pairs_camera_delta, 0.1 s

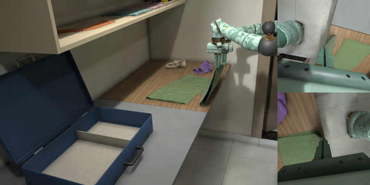R 606 -223 1919, 9 92 39, 90 9 -43, 3. L 439 -154 1505, 8 91 40, -90 -10 41, 3. Base. Camera 748, -9 -92 -39

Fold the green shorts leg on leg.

R: position x=+0 y=+0 z=+0 rotation rx=+0.0 ry=+0.0 rz=+0.0 grip=-3 | L: position x=+0 y=+0 z=+0 grip=+3 | base forward=+0 left=+0 turn_left=+0.0
